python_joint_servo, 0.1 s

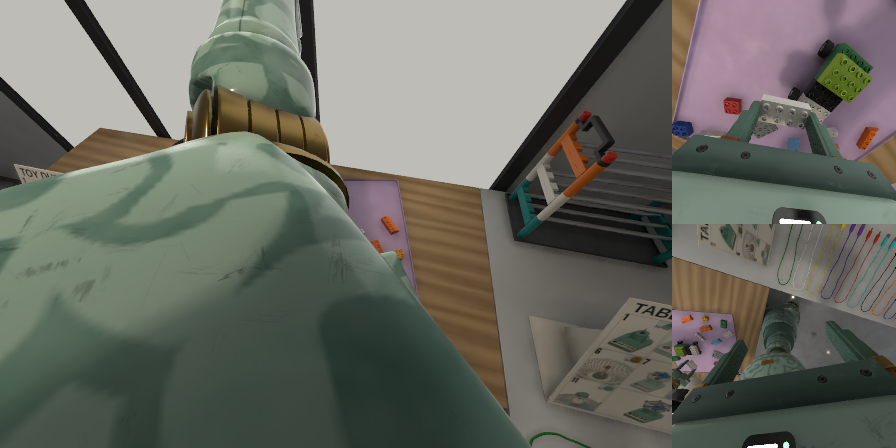R joints 128 34 -97 105 -98 116 -148, 391 -130 521, 0 0 -100, 0 -100 0, 110. L joints -26 113 -58 118 6 -9 13, 110 531 122, 1 1 -100, 100 4 1, 62. Torso joints 419. Base. Head 73 55. Camera 61 69 685, 17 55 -82, 96 -29 0
right.servo_j([2.235, 0.590, -1.695, 1.834, -1.714, 2.032, -2.588])
right.gripper.move(0.110)
left.servo_j([-0.445, 1.977, -1.009, 2.052, 0.105, -0.159, 0.231])
left.gripper.move(0.062)
torso.move(0.419)
base.move(0.000, 0.000, 0.000)
head.move(1.277, 0.962)

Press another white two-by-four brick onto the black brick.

left.servo_j([-0.677, 2.066, -0.757, 1.955, 0.071, -0.041, 0.103])
left.gripper.move(0.051)
